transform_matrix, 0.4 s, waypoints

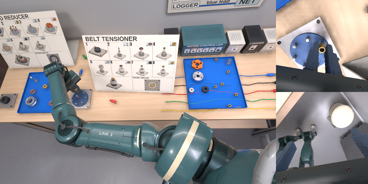R 388 -354 256, 0 0 -100, 0 -100 0, 110. L 64 771 46, 0 1 -100, 99 -16 0, 13. Base. Camera -14 255 790, 28 28 -92, 52 -85 -10
right matrix: 1.000 0.000 0.000 0.388 0.000 -1.000 0.000 -0.354 0.000 0.000 -1.000 0.256; gripper: 0.110
left matrix: 0.163 0.987 0.004 0.064 0.987 -0.163 0.005 0.771 0.006 0.003 -1.000 0.046; gripper: 0.013
base: 0.000 0.000 0.000

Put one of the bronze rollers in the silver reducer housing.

left matrix: 0.163 0.987 0.005 0.064 0.987 -0.164 0.002 0.771 0.003 0.005 -1.000 0.034; gripper: 0.009
base: -0.001 0.000 0.000
